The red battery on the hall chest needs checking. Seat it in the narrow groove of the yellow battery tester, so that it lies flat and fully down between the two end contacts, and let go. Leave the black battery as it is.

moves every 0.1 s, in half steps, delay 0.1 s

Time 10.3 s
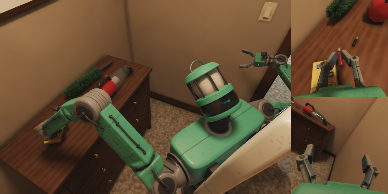C546 R651680504410511542538471588116e711695400 L372698408482565574597499525014e448612356

L479496476499440502500e546478520
L480498474500440500500e548486529
L480498474500440500500e548496537
L480498474500440500500e549504543
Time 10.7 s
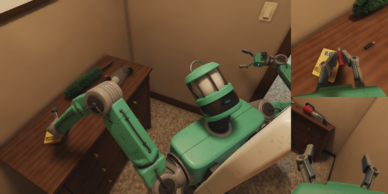C546 R651680504410511542538471588116e711695400 L368698403451565558576499565014e458608361

L481500477500442500500e548512549
L481502477497442501500e544520552
L480502474497440501500e536522545
L482504475500440500500
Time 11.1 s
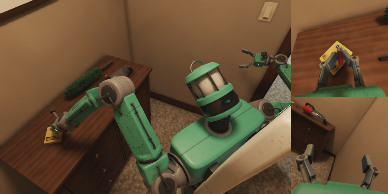C546 R651680504410511542538471588116e711695400 L364699397431565530540500592014e467611370

L482504475500442500500
L482504475499442502500
L482508475499448502500
L484514476500460500500
